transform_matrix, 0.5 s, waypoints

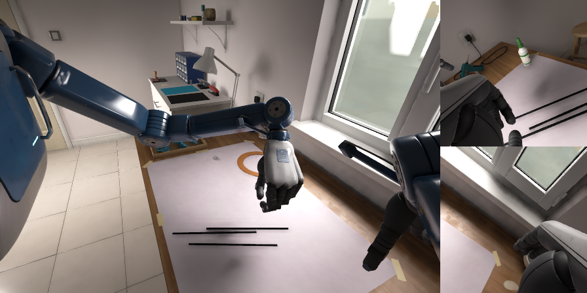R 777 -300 183, 0 0 -100, 100 0 0, 136, tips 21 -15 175, 30 148 177, 6 149 178, -18 150 173, -40 147 146. L 652 -19 93, -16 6 -99, 31 95 1, 3, tips 24 -49 154, 26 -84 156, 9 -62 105, -14 -57 93, -30 -55 84. Camera 342 -401 566, 35 79 -50, 91 -41 0
right matrix: 0.001 1.000 -0.002 0.777 1.000 -0.001 0.000 -0.300 0.000 -0.002 -1.000 0.183; gripper: 0.136; thumb: 0.021 -0.015 0.175; index: 0.030 0.148 0.177; middle: 0.006 0.149 0.178; ring: -0.018 0.150 0.173; little: -0.040 0.147 0.146
left matrix: -0.939 0.307 -0.157 0.652 0.300 0.952 0.063 -0.019 0.169 0.012 -0.986 0.093; gripper: 0.003; thumb: 0.024 -0.049 0.154; index: 0.026 -0.084 0.156; middle: 0.009 -0.062 0.105; ring: -0.014 -0.057 0.093; little: -0.030 -0.055 0.084

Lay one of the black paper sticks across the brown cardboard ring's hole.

right matrix: 0.000 1.000 -0.002 0.778 1.000 0.000 0.000 -0.299 0.000 -0.002 -1.000 0.183
left matrix: -0.902 0.403 -0.157 0.649 0.398 0.915 0.065 -0.043 0.170 -0.004 -0.986 0.018; gripper: 0.004; thumb: 0.024 -0.048 0.154; index: 0.025 -0.085 0.156; ring: -0.014 -0.056 0.094; little: -0.030 -0.056 0.085
